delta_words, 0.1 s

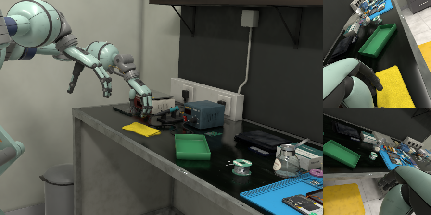R -206 233 1145, 0 100 0, 98 0 -20, 96, tips 15 -12 123, 21 106 124, 4 106 125, -13 107 122. L -78 390 1520, -5 100 0, -83 -5 56, 31, tips 15 -24 124, 24 -70 125, 7 -70 125, -10 -40 66. Camera 460, 1 23 97, 100 -4 0

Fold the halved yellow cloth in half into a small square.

R right 0 L left 4 cw 9 tipright 2 close 1t500501500i500500500m500500500r500500500
